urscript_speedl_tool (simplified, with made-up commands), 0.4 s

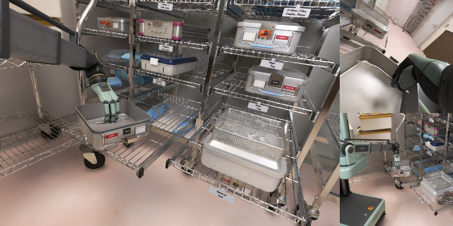R -190 326 632, 7 99 -7, 68 -10 -73, 8, tips 16 35 124, 20 58 126, 4 56 125, -13 54 122. Camera 414, 4 41 91, 99 -10 0

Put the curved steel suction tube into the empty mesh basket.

speedl(in_tool([0.004, 0.012, -0.053, 0.00, 0.00, 0.00]), a=5)
rq_move(255)
set_thumb([0.000, 0.000, 0.000])
set_index([0.000, 0.000, 0.000])
set_middle([0.000, 0.000, 0.000])
set_ring([0.000, 0.000, 0.000])
